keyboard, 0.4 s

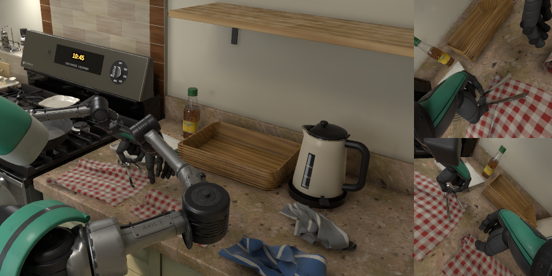R -120 644 1119, -5 100 1, 39 1 92, 26, tips 15 26 125, 21 67 125, 4 67 125, -13 68 122, -28 70 109. L -216 687 1267, -6 100 -5, -83 -7 -55, 0, tips 17 -39 105, 19 -57 108, 6 -45 65, -10 -42 58, -22 -41 53. Base. Camera 1638, 2 42 91, 100 -4 0

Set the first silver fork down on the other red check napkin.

R> x1 L> a32 r4 s16 i1 q7
